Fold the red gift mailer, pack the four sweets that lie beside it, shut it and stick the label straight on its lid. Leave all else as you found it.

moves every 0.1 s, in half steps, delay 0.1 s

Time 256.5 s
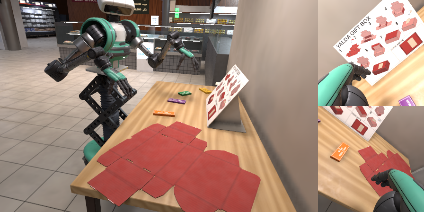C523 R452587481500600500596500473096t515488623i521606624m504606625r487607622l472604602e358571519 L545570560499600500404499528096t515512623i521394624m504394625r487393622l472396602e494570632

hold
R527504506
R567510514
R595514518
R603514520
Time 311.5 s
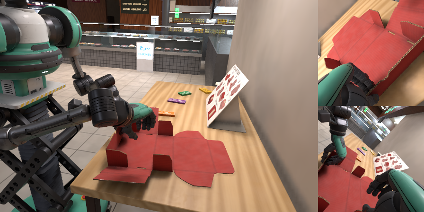C523 R487581380517595527527469591022t515530623i521566625m504570624r488570622l473571610e396567343 L460615434482598504405481527000t518462623i521449624m504451623r488454620l472450609e400586506

R562542527460472499500
R556552525472482500500
R548566523486490500500
R540568521
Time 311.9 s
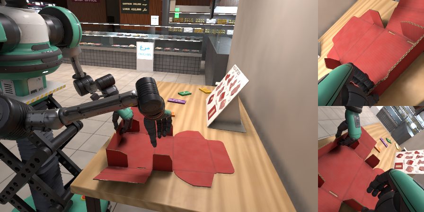C523 R500591384513599501508498600031t515524624i521570626m504570625r488570622l473572610e415557351 L460615434482598504405481527000t518462623i521449624m504451623r488454620l472450609e400586506

R524546514500500498500
hold
hold
R500502500
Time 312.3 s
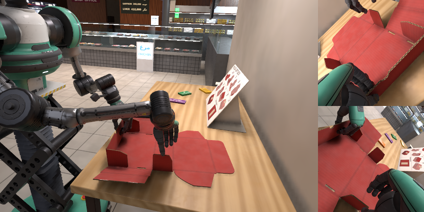C523 R506600387513599499506500600031t515524624i521570626m504570625r488570622l473572610e419556357 L460615434481598504405481527000t518462623i521449624m504451623r488454620l472450609e400586506

R502506500t500503500i500496500m500497500r500497500l500498500
R502526500t500509500i500491500m500491500r500492500l500492500 L500518500502502506500
R500546500t500511500i500494500m500490500r500489500l500489500 L502520500504502510500
R500554500t500505500i500493500m500495500r500495500l500495499
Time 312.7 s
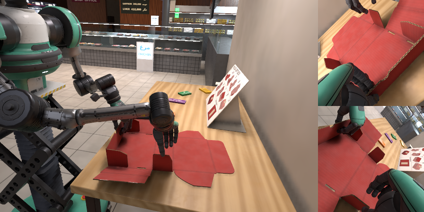C523 R506602387514599499506500600024t515527624i521566626m504566626r488567622l473569610e419557357 L460615434481598505406480527000t518462623i521449624m504451623r488454620l472450609e400586506

R502548500t500504500m500497500r500496500l500496499 L498520502
R502530500500502500500t500505498i500495498m500498499
Rt500501500i500499500m500498500
Rt500503499i500498499m500499499
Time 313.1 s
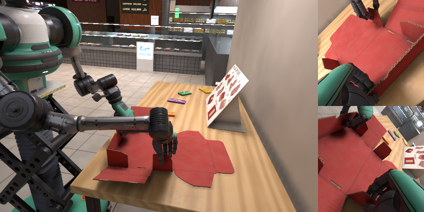C523 R506611387514599499507500600009t515535624i521558625m504559625r488560622l473561609e419559359 L460615434478597506406478527000t518462623i521449624m504452623r488455620l472450609e401586505

Rt501509497i500494498m500498499r500494500l500494500
Rt500502500i500496500m500496500r500495500l500496500
Rt499500501r500494500l500496500
Rt499494502i500504501m500497501r500496500l500496500
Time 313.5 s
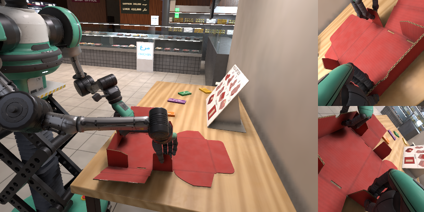C523 R505611387514599499507500600001t516539623i521555625m504557625r488555622l473557609e418559359 L460615434478597506406478527000t518462623i521449624m504452623r488455620l472450609e401586505

R500500500500500498500t500496501m500496500
R488496500500500488500t501505498i500497499m500499499r500498499l500496500
R474490498498500476500t502519493i499488496m500497497r500497499l500499500
R464492499498500470500t503529487i499483493m500495496r501496498l500499500
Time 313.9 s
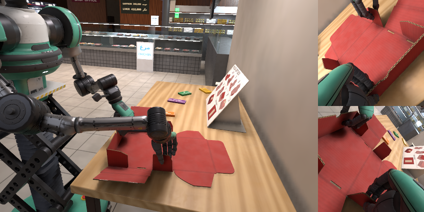C523 R505611387518598499507500600004t515535624i521557625m504553625r488551622l473553609e416561357 L461615434478597505406478527000t518462623i521449624m504452623r488455620l472450609e401586505

R460494501498500470500t504529487i499485494m500493497r501494497
R460500503500500470500
R460504503500500470500t504527487m501493497
R462510503500500470500i500485493
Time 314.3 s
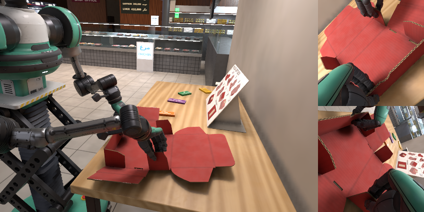C523 R497609387539592497507500600000t515540623i519552625m503553624r487552622l473552609e399570349 L460615434478597506406477527000t518463624i521451623m504452622r488455620l472450609e401586505

R464512505498500472500
R476510504498500482500 L502516502
hold
hold
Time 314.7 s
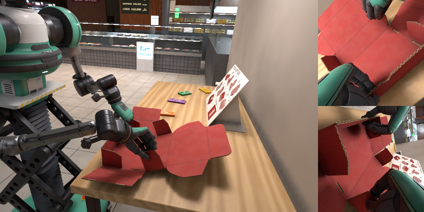C523 R491609388557582496507501600000t513540623i517552624m504553624r487552622l473552609e385573345 L460615434478597506407477527000t518464624i521452623m504453622r488455620l472450609e401586505

hold
R486508494502506500500 L504516502502502504500
R474508488502512498500 L506518502
R468512488500512496500
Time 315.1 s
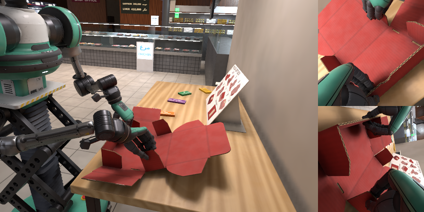C523 R491609388558581495508500600000t512540623i517552624m504553624r487552622l473552609e383574345 L460615434477597506407476528000t518464624i521452623m504453622r488455620l472450609e401586505

R468516494500508496500t508527487i503484493r501495498 L504516502502500502500
R468522498500506496500
R468528502498502494500
R468534504498500496500
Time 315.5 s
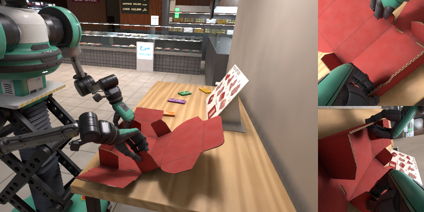C523 R484610386562578491515500599000t512540623i517553625m504553624r487552622l473552609e374574343 L460615434476597507407475529000t517465624i521453622m504453622r488454620l472450609e402586504

R472540502500500496500
R476546500500502496500
R480550498498502496500t510526487i503483491l500498500
R490544496498500496500
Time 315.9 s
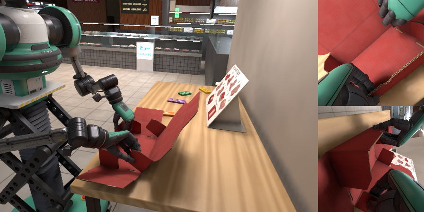C523 R478613387567574490515499599000t512541623i517553625m504553624r487552622l472552609e366574342 L460615434476597507407476529000t517465624i521453623m504453622r488454620l472450609e402586504

R498536494498500496500
R500532494498502494500t506525488i500484493
R500532494498502496500
R504526494500500498500t504525488i496486494
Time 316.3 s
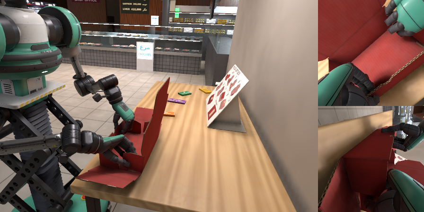C523 R476618388572569489515500599000t517541623i524553625m504552624r488551622l472551609e362575343 L460615434476597507407476529000t517465624i521453623m504453622r488454620l472450609e402586504

Rt502526487i492488495
Ri493487493m500495497l501500499
Rt503525488i497483492m500493497l502499499
hold
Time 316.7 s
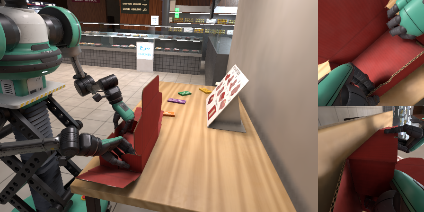C523 R475619388573568490514500599000t517542623i522554625m504553624r487551622l472552609e361575343 L460615434476597507407476529000t517465624i521453623m504453622r488454620l472450609e402586504

R508514494500502502500t503523489i498482492l502498499
hold
hold
R506516494t501526488i493486493m501495497l501500500
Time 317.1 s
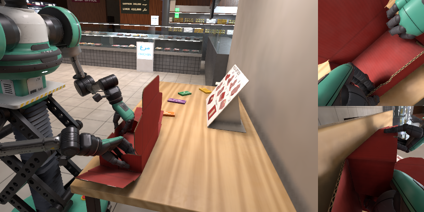C523 R476619388573568489515500599000t518540623i527552625m504552624r488551621l473551609e361575343 L460615434476597507407476529000t517465624i521453623m504453622r488454620l472450609e402586504

hold
hold
Ri494484492l501499500
hold
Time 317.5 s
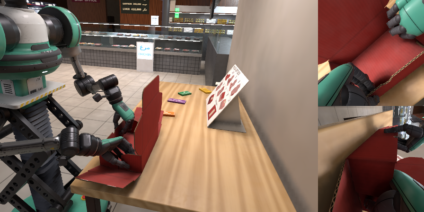C523 R475619388573568489515500599000t517541623i525553625m504553624r488551622l474552609e361575343 L460615434476597507407476529000t517465624i521453623m504453622r488454620l472450609e402586504

R506516494498500496500
R504518494496500482500
R504520494494500476500t501524488i495482491m500494497r501495498l501499499
R504522494494500484500t502526487i495485493r501496498l499499500
R502526494
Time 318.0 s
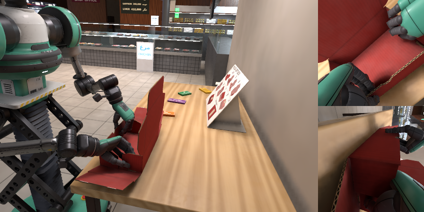C523 R476618388578561488515500599000t517541623i523553625m504553624r487552622l474552609e359575343 L460615434476597506407476529000t517464624i521453623m504453622r488454620l472450609e402586504

hold
hold
hold
L500506500t501478492i499507497m500502499
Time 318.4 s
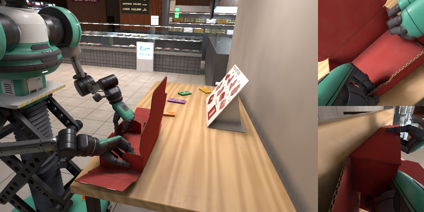C523 R476618388578561487516501599000t517542623i522554625m503553625r488552622l473552610e358575344 L460615434476597506407476529000t517464624i521453623m504453622r488454620l472450609e402586504

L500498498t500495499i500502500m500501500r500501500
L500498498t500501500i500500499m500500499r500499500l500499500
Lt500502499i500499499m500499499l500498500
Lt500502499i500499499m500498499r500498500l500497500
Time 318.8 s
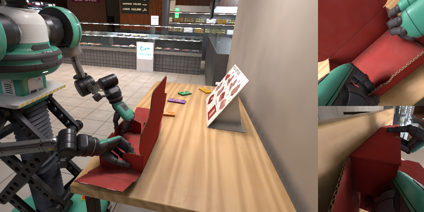C523 R476618388578561487516501599000t517542622i522554625m503553625r488552622l473552610e358575343 L460615434476597507407475528000t517466624i521451623m504452623r487453621l472450609e402586504

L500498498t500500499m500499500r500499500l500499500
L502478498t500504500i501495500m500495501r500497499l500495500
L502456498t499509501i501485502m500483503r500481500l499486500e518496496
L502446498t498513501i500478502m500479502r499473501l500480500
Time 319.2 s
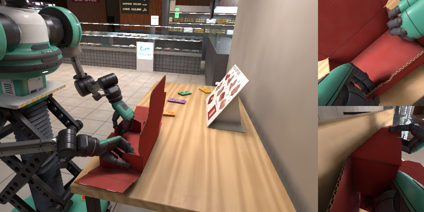C523 R476618388578561487516501599000t517542622i522554625m503553624r488551622l473552609e358575343 L460613434476597507407475528004t517468623i521448623m504449622r487451620l473447609e403586503

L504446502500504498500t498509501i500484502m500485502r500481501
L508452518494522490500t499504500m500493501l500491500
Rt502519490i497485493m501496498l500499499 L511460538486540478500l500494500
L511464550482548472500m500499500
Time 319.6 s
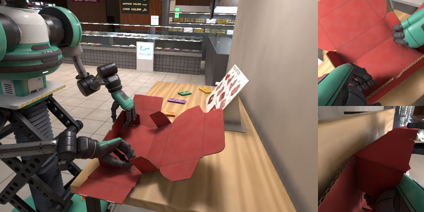C523 R476619387579560487516501599000t516549620i522552625m504549622r488548620l473551609e358575343 L461602435480598507409478535036t515479625i521428625m504429625r487427621l473427609e406585505

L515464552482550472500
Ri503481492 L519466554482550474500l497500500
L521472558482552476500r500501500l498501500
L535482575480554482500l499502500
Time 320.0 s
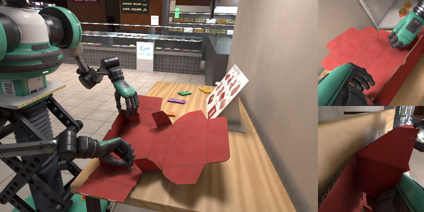C523 R476619387579560487516501599000t515549620i518556626m505549622r488548620l473550608e358575343 L464594445500600497426502567036t515479624i521428625m504428625r488425622l473423609e401580525

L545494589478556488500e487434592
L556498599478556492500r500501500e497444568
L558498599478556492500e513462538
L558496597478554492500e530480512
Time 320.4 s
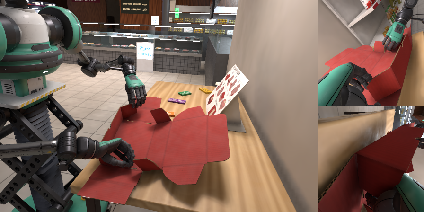C523 R476619387579560487515501599000t515549620i520555626m505549622r488548620l473550608e358575343 L472592462506598481459520589037t515479624i521427625m504428625r487427621l472425609e399568544

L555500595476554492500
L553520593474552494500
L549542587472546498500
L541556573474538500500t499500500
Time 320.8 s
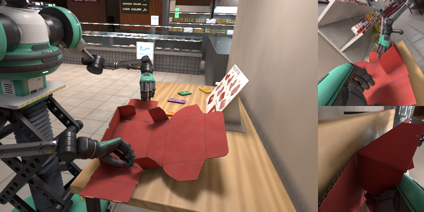C523 R476619387579560487515501599000t516549620i520555626m505549622r488548620l473550608e358575343 L484593481501593462498538593036t515479624i521427625m504428625r487427621l472425609e407565544

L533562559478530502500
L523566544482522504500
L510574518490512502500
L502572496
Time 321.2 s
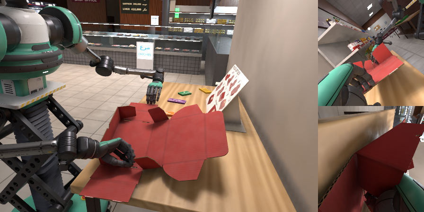C523 R476619387579560487515501599000t515549620i520555626m505549622r488548620l473550608e358575343 L490604494490584447517554582036t515479624i521427625m504427625r487427621l472425609e423565534

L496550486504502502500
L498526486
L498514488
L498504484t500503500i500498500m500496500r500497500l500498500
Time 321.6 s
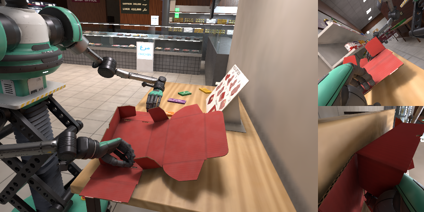C523 R476619387579560487515501599000t516549620i520555626m505549622r488548620l473550608e358575343 L490615492488583446519555581036t515479624i521427625m504428625r487427621l472425609e426565529

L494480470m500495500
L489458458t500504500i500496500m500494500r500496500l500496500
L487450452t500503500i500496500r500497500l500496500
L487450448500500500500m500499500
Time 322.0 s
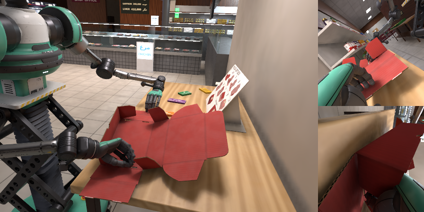C523 R476619387579560487515501599000t516549620i520555626m505549622r488548620l473550608e358575343 L489611487488584447519554582042t515482624i521425625m504423625r487424621l472422609e423567530

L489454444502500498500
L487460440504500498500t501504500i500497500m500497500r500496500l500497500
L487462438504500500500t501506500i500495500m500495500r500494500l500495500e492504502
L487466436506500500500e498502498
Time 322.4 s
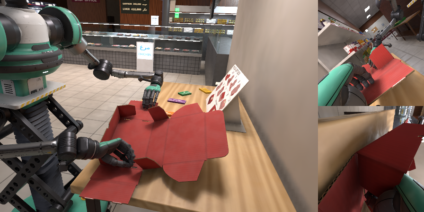C523 R476619387579560488515501599000t515549620i520555626m505549622r488548620l473550608e358575343 L486602475489585449520552583048t515484624i521421625m504421625r487421621l472419609e419570531

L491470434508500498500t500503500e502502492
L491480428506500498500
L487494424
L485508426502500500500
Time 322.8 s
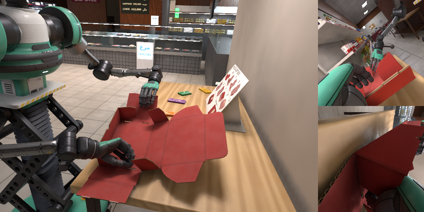C523 R476619387579559488515501599000t515549620i520555626m505549622r488548620l473550608e358574343 L484595462490588453520548586058t515491624i521417625m504417625r487417621l472415609e419570530

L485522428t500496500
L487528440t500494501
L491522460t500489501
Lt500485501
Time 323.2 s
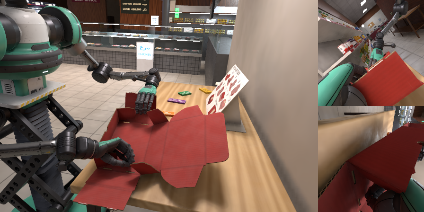C523 R476619387579560488514501599000t515550620i520555626m505549623r488548620l473550608e358574342 L481598449490589455520546586068t515500624i521417625m504417625r487417621l472415609e420573524

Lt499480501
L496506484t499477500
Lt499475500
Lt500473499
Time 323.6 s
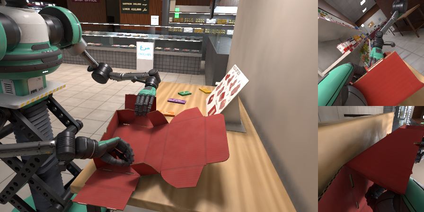C523 R475619387580560490512501599000t515550620i520555626m505549623r488548620l473550608e358573341 L481599448490589455520546587070t515502624i521417625m504417625r487417621l472415609e420573524

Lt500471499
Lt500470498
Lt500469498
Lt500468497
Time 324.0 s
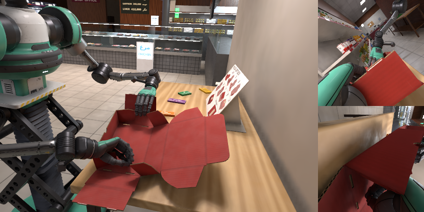C523 R475618387580560490512500599000t515550620i520555626m505549623r488548620l473550608e358573340 L481598449491589455520546587066t515499624i521417625m504417625r487417621l472415609e420573524

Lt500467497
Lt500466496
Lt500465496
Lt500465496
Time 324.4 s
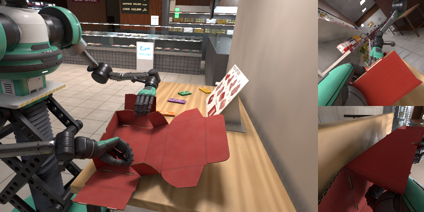C523 R475618387580560490512500599000t515550620i520555626m505549623r488548620l473550608e358573340 L481598448491589455521546587063t515496624i521417625m504417625r487417621l472415609e420573524

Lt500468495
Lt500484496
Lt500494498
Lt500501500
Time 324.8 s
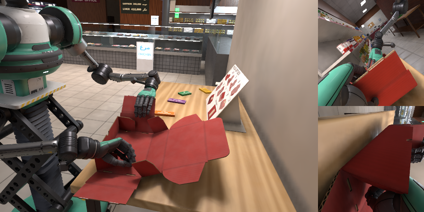C523 R477619387579560488514501599000t515550620i520555626m505549623r488548620l473550608e359574342 L481599446490588455520547586035t515467622i521417625m504417625r487417621l472415609e419574523

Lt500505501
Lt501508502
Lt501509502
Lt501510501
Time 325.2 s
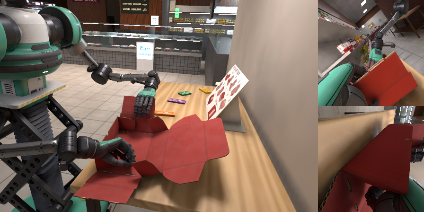C523 R477619387579560487515501599000t515550620i520555626m505549623r488548620l473550608e359574343 L480599446490588454520547586042t515474623i521417625m504417625r487417621l472415609e419574523

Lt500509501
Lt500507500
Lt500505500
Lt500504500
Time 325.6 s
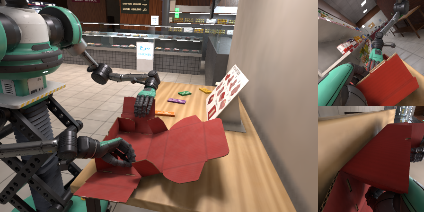C523 R477619387579560487515502599000t515550620i520555626m505549623r488548620l473550608e359575343 L481599446490588454520547586054t515487624i521417625m504417625r487417621l472415609e419574523

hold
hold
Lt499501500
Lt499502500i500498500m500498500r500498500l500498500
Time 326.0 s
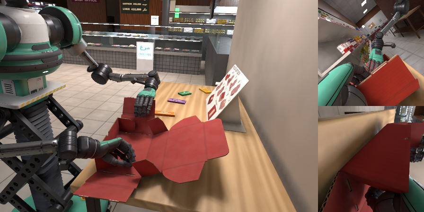C523 R477619387579560487515502599000t515550620i520555626m505549623r488548620l473550608e359575343 L481599447490588454520547586058t515490624i521417625m504417625r487417621l472415609e419574523

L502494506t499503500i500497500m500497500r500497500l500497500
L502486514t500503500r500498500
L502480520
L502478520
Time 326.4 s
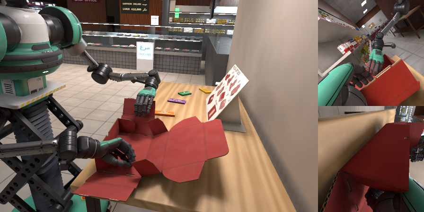C523 R477619387579560487515502599000t515549620i520555626m505549623r488548620l473550608e359575343 L481598448490588454520547586063t515493624i521415625m504415625r487414621l472411609e419573524

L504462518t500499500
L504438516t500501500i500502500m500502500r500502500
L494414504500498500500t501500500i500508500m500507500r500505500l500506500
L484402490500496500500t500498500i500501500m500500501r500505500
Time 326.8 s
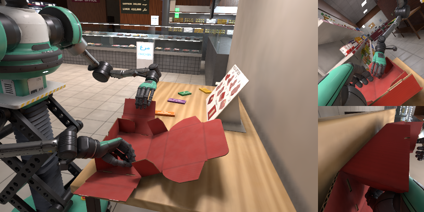C523 R477619387579560487515502599000t515550620i520555626m505549623r488548620l473550608e358575343 L481589452490588454520547586065t515495624i521415625m504415625r487415621l472412609e420571527

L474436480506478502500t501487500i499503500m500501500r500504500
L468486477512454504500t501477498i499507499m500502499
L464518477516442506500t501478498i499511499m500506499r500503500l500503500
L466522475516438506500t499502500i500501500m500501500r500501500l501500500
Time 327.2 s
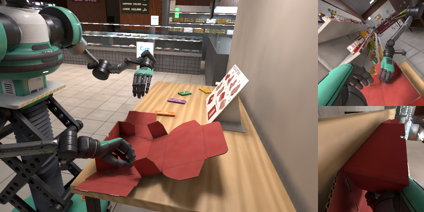C523 R477619387579560487516502599000t515549620i520555626m505549623r488548620l473550608e358575343 L477577449496590457504543590049t516483624i521421625m504418625r487420621l472418609e416570533

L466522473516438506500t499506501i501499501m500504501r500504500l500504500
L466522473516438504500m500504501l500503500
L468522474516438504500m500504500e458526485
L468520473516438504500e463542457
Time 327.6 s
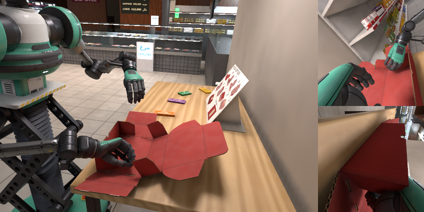C523 R477619387579560486516502599000t515549620i520555626m505549623r488548620l473550608e358575344 L470582445509595471462530587042t515481624i521424626m504423626r487424621l472421609e404571538

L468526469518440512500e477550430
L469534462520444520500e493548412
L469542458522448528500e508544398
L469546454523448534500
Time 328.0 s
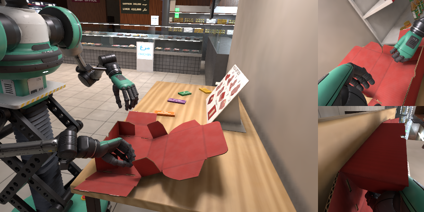C523 R477619387579560486516502599000t515549620i520555626m505549623r488548620l473550608e358575344 L463588439510599488426516566041t515481624i521425626m504425625r487424621l472422609e399581525

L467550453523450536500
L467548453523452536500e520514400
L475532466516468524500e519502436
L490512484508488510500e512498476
